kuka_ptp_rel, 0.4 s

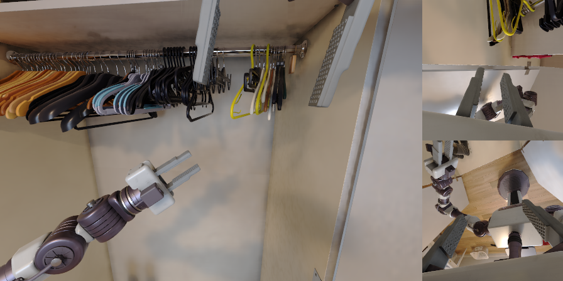R joints 166 12 -123 64 33 111 -90, 320 -16 1547, 0 20 -98, -10 -97 -20, 104. L joints 59 57 -48 125 7 6 -2, 505 88 1396, 35 -80 49, -18 45 87, 30. Torso joints 765. Camera 147 12 1528, 97 11 -23, 11 -99 0

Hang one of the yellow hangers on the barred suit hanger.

L: PTP_REL {A1 -3.05, A2 -10.19, A3 0.43, A4 -3.04, A5 5.63, A6 -4.87, A7 5.08}
